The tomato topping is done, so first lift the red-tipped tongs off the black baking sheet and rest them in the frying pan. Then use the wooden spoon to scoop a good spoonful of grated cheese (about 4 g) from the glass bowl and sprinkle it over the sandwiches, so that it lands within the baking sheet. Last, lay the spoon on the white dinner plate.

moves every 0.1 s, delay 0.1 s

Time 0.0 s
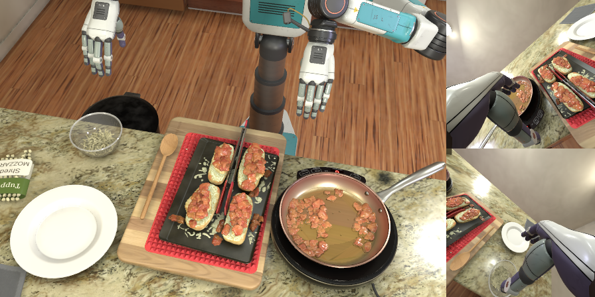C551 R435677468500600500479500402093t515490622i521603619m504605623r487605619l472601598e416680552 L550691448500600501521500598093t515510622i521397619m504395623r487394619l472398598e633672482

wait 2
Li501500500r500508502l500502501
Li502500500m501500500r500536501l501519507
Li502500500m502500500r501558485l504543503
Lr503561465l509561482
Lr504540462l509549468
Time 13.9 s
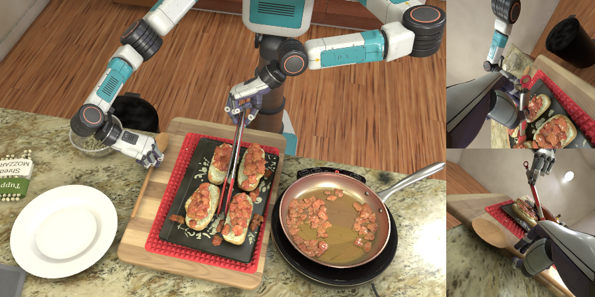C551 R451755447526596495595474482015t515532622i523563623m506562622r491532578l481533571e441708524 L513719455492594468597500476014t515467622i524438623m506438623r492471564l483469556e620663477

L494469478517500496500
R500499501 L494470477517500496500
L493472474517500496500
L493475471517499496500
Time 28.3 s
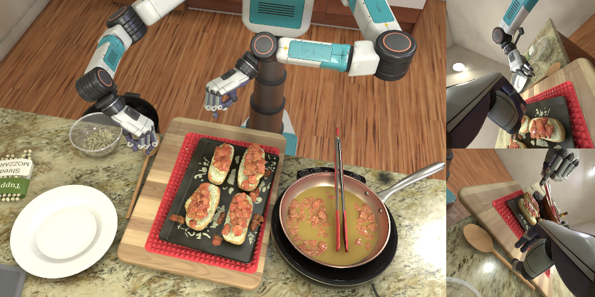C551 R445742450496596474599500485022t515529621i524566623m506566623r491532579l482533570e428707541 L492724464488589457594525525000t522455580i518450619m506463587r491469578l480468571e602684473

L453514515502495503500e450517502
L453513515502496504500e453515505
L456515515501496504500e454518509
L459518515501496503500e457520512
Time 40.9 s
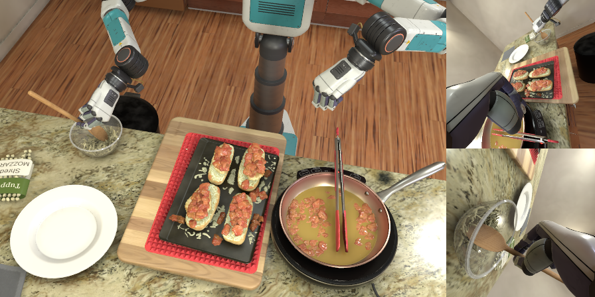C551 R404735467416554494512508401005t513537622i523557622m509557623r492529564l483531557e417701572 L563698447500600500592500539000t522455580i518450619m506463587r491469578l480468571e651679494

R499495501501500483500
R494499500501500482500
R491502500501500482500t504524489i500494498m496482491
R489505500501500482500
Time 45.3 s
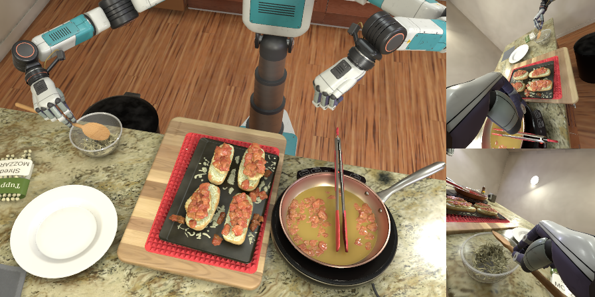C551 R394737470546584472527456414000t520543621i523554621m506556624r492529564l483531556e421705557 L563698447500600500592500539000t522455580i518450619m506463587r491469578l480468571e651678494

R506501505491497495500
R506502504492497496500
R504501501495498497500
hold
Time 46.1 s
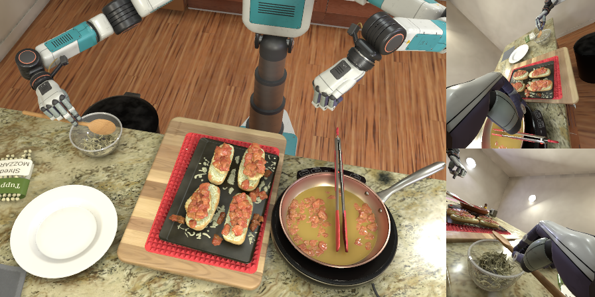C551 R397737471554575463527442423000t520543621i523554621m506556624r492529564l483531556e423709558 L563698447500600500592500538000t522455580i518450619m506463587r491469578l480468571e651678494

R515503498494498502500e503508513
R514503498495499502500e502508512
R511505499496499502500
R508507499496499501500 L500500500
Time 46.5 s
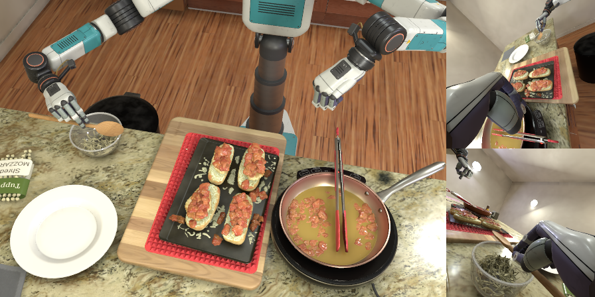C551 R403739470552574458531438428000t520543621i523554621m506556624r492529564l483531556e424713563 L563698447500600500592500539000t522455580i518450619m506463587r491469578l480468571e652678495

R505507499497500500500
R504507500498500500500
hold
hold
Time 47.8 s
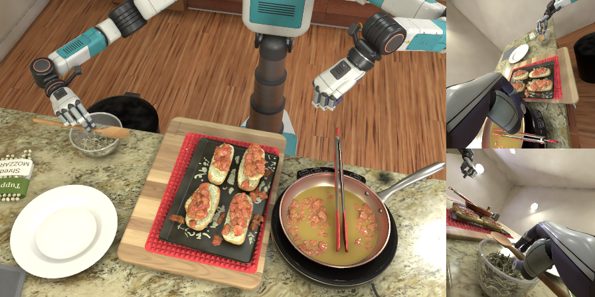C551 R405742470552573455532435431024t515528622i524567623m506567622r492530574l482532566e425716563 L563698447500600500592500539000t522455580i518450619m506463587r491469578l480468571e651678495

Rt500501500r499501503l500501502
Rl500500504
hold
Rl500500502
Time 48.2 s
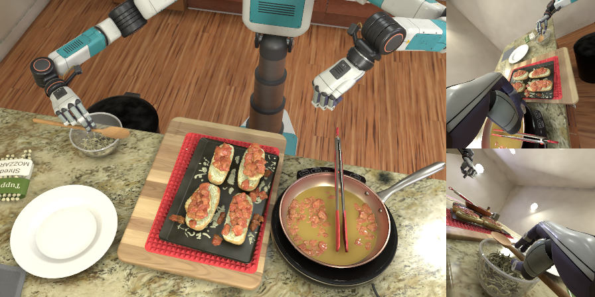C551 R405742470552573455532435431023t515529622i524566623m506566623r491531578l482532569e425716563 L563698448500600500592500538000t522455580i518450619m506463587r491469578l480468571e651678494

R501497499502502501500l500500501
R500493500505506503500
R500491501508509505500
R501492501510510505500
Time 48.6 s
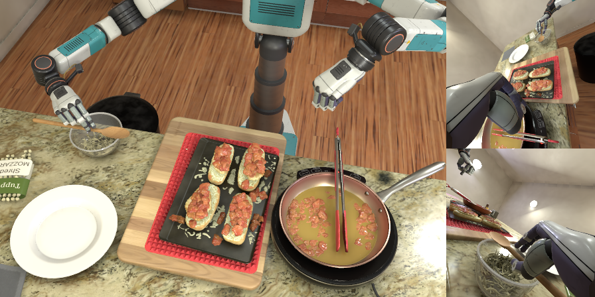C551 R405740470547577456529440426023t515529622i524566623m506566623r491532579l482532570e423714570 L563698447500600500592500539000t522455580i518450619m506463587r491469578l480468571e651678495

R502494500510511505500
R502497499510511506500
R502498499510511506500
R503498499510511505500
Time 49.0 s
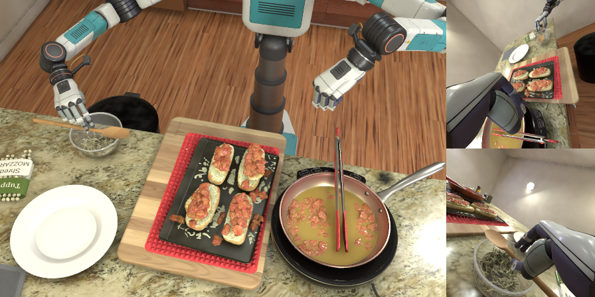C551 R405739470533587463521455413023t515529622i524566623m506566623r491532579l482532570e419708579 L563698447500600500592500539000t522455580i518450619m506463587r491469578l480468571e651678495

R503498498510511505500e490473510
R502498497511511505500
R503497498511511505500
R503498498510511506500
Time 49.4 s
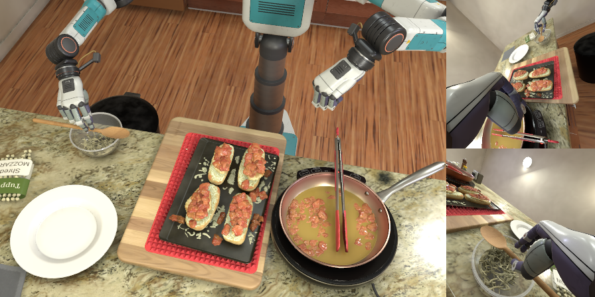C551 R406738469520594474508472404023t515529622i524566623m506566623r491532579l482532570e415697582 L563698447500600500592500539000t522455580i518450619m506463587r491469578l480468571e651678495

R502498498510511506500
R503498498510511505500
R502498497510511505500
R502499497511511505500
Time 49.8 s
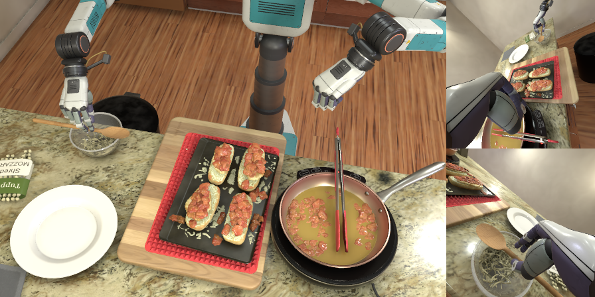C551 R406738468508599486493487401023t515529622i524566623m506566623r491532579l482532570e414693579 L563698447500600500592500539000t522455580i518450619m506463587r491469578l480468571e651678494

R502498497509510505500
R502498499507508504500 L500499501
R501499500505506503500
R500500499
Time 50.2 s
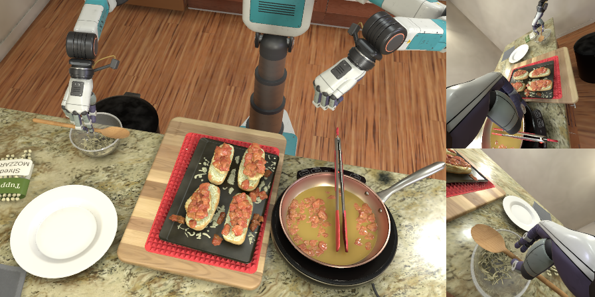C551 R407737468501600499480499402023t515529622i524566623m506566623r491532579l482532570e415695573 L563698448500600500592500539000t522455580i518450619m506463587r491469578l480468571e651678495

R499499500
hold
hold
R501502501495500502500t500501500i500497500
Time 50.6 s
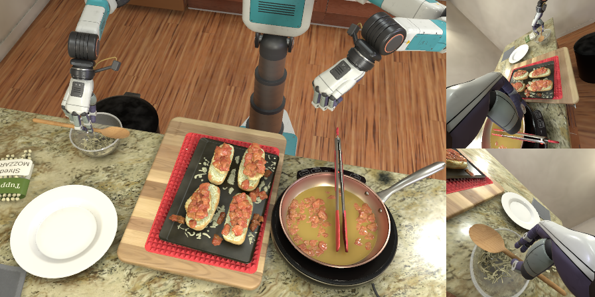C551 R407737468500600500479500402023t515529622i524566623m506566623r491532579l482532570e415695573 L563698447500600500592500538000t522455580i518450619m506463587r491469578l480468571e651678494

R503505502490500503500t501506498i500495499m500497499r500499498l501500500 L501500501
R504505504489500503500t500501500i500498500m500499500r500500499l500500501 L501499502
R503505503489500503500t500502500i500499500m500499500
R502507501493499502500t500506498i499497499m500497499r500499497l501500499
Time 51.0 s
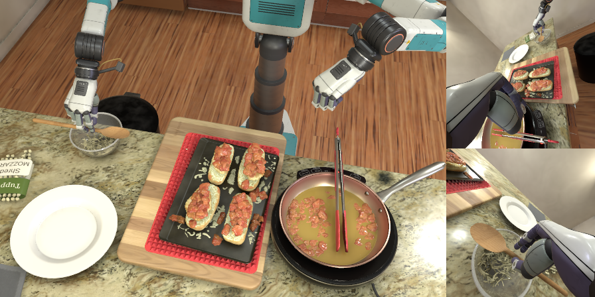C551 R407739468496599486479485403017t515531621i524563623m506565623r491531578l482532570e414692581 L563698447500600500592500538000t522455580i518450619m506463587r491469578l480468571e651678495

R501507500t501512496i499494499m500494498r501499496l502499496
Rt500499500i500502500m500499500r501500500l500501501
R500501500t500494502m500502501r500500501l500501502
Rt499491503i501504500
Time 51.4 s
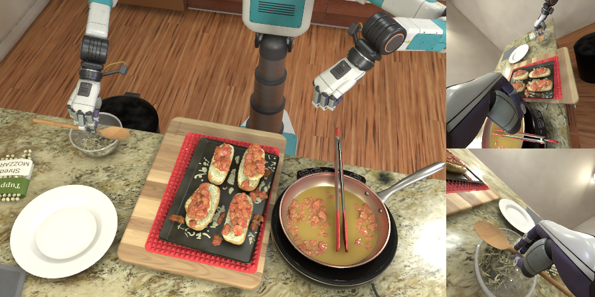C551 R408741468495598482480481404010t515536620i523562623m506562622r492531577l482532569e414692582 L563698447500600500592500539000t522455580i518450619m506463587r491469578l480468571e651678495

Rt500496502
hold
R500500500t500501500
R500501500
R500501500
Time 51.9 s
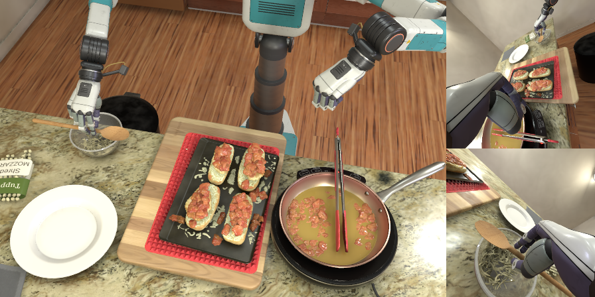C551 R408742468495598482480481404019t515531622i524564623m506564623r491531578l482532570e414693582 L563698447500600500592500539000t522455580i518450619m506463587r491469578l480468571e652678495

hold
hold
R500500500t500502500i500496499m500499500
R500500499t500505500i500493499m500496500
Rt500505500i500495499
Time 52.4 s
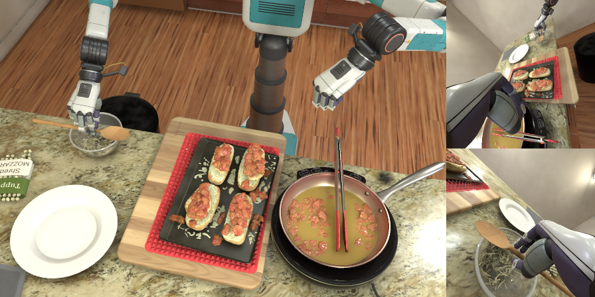C551 R408742467495598482480481404016t515532622i524562623m506564623r491531578l482532570e414693581 L563698447500600500592500539000t522455580i518450619m506463587r491469578l480468571e651678495

Rt500505500m500496500
Rt500499500i499500500m500496500
Rm500496500
Rt500505498i499497499m500499499
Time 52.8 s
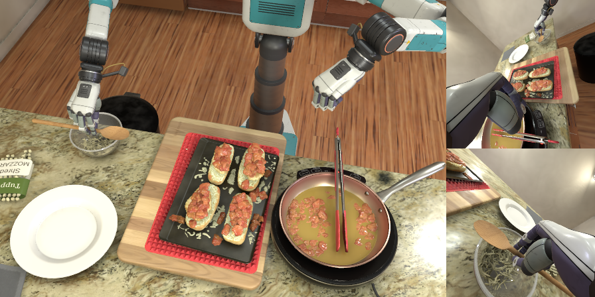C551 R407742468495598482479481404010t515534623i524559622m506559623r491531578l482532570e414693582 L563698448500600500592500538000t522455580i518450619m506463587r491469578l480468571e651678495

R501500499t502518494i499492498m500496498r500499497l501500498
R501500499t503527488i498488496m500491495r500499496l501499496 L501500500
Rt503527487i498486495m499488494r500499496l502499496
Rr500499496l502499496
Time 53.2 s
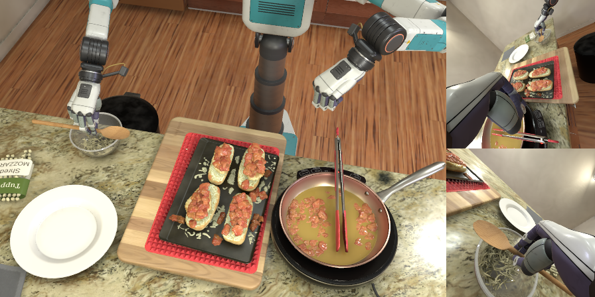C551 R408742467495598482480481404006t515538622i523558622m507559622r491530576l482532567e414693581 L563698447500600500592500539000t522455580i518450619m506463587r491469578l480468571e652678495

Rr500499496l502500496
Rt504525488r500499496l501499496
Rm500488494r500499496l501499496
Rr500499496l500499496
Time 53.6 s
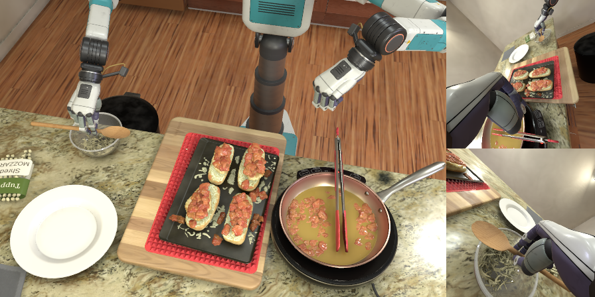C551 R408742467495598482480481404005t515537622i524557622m506558622r492529572l484531562e414693581 L563698447500600500592500539000t522455580i518450619m506463587r491469578l480468571e652678495

hold
Rr500499496
Rr500500496l500501499
hold
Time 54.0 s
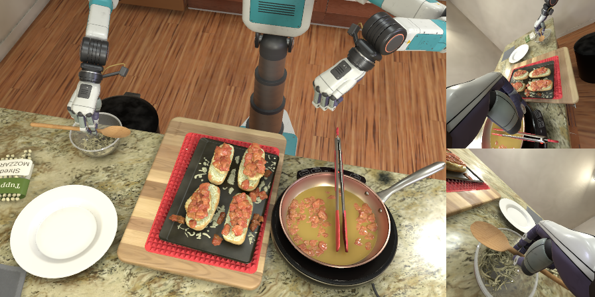C551 R408742467495598482480481404005t515537622i524557622m507558622r492528567l483530558e414693581 L563698447500600500592500539000t522455580i518450619m506463587r491469578l480468571e652678495

hold
R497492504501501500500t505526487r500500497l500500499
R495484506504502502500
R492481504506503507500
R489483503507503512500
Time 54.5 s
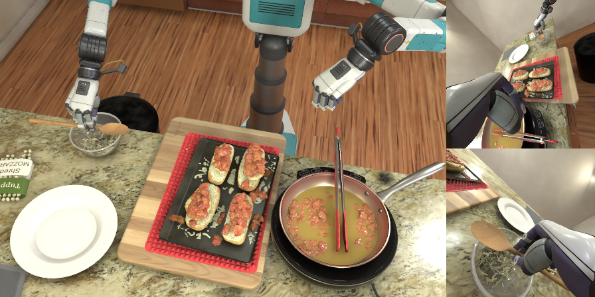C551 R406738469492599486478485404005t515537622i524557622m507558622r492528565l483531556e414691581 L563698447500600500592500539000t522455580i518450619m506463587r491469578l480468571e651678495

R487484503507503515500
R487485503508503516500
R489487503507503516500
R490488502506503516500
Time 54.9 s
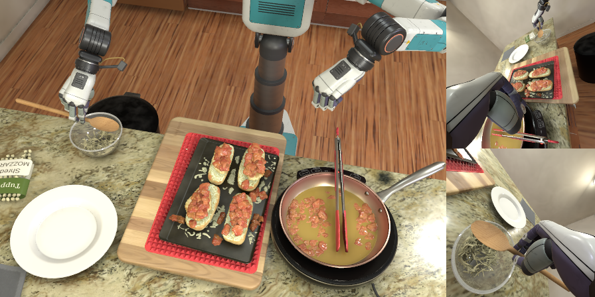C551 R399731470469595498477490403005t515537622i524557622m507558622r492528565l483531556e414692576 L563698447500600500592500539000t522455580i518450619m506463587r491469578l480468571e652678495

R492490503506503516500 L500499501
R494493502506503516500
R496496502505503517500
R497497502504502517500
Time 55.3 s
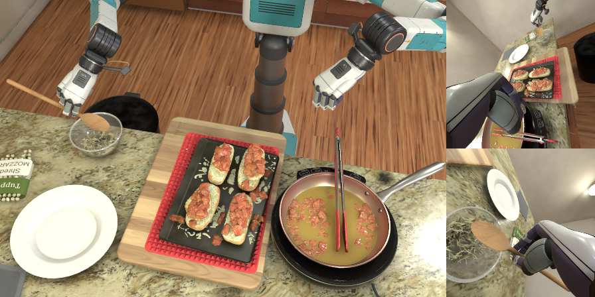C551 R395727471447584508474493404005t515537622i524557622m507558622r492528565l483531556e415695572 L563698447500600500592500539000t522455580i518450619m506463587r491469578l480468571e651678495

R498497503504502517500
R498498502505502517500
R498499501505502517500
R499501501504502517500
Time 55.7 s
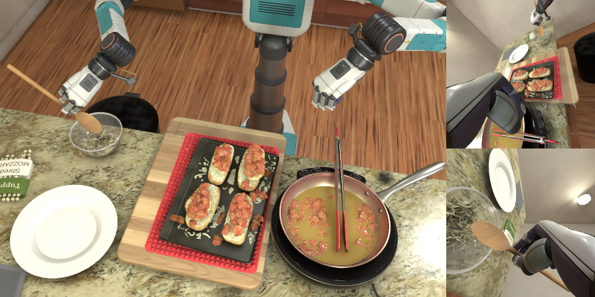C551 R393726472427567515473492404005t515537622i524557622m507558622r492528565l483531556e417699568 L563698447500600500592500538000t522455580i518450619m506463587r491469578l480468571e651678495

R501505501504502517500
R502510501505502516500
R502510500504501514500
R502508500503501511500t506526487r500501498
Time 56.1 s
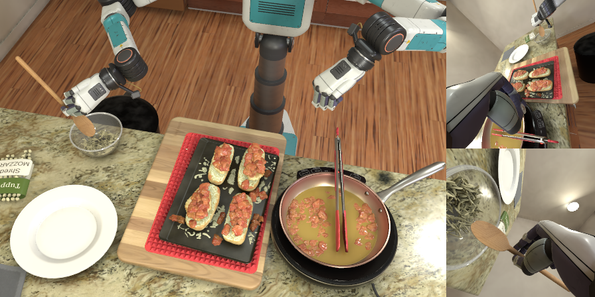C551 R393728473413545521472492404005t515537622i524557622m507558622r492528565l483531556e419704565 L563698447500600500592500539000t522455580i518450619m506463587r491469578l480468571e651678495

R501505501502501506500
hold
hold
hold
